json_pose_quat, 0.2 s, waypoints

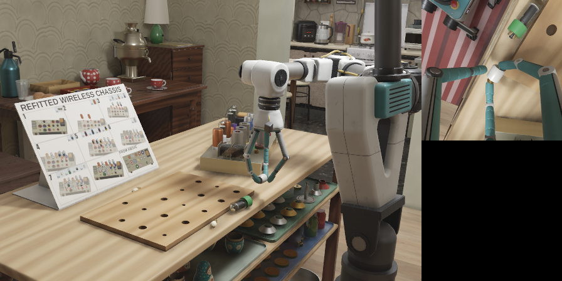R 369 -90 61, 0 0 -100, 99 12 0, 27, tips 0 -16 196, 21 7 198, -21 7 198. Base. Camera -397 999 548, 64 -72 -28, -74 -67 3
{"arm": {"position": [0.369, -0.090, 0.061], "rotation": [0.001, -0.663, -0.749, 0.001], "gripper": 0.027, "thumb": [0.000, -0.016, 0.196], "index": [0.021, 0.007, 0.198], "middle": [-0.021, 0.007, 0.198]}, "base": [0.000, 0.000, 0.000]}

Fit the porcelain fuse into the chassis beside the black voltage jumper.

{"arm": {"position": [0.370, -0.091, 0.061], "rotation": [0.001, -0.663, -0.749, 0.000], "gripper": 0.012, "index": [0.008, 0.005, 0.195], "middle": [-0.008, 0.005, 0.195]}, "base": [0.006, -0.022, 0.000]}
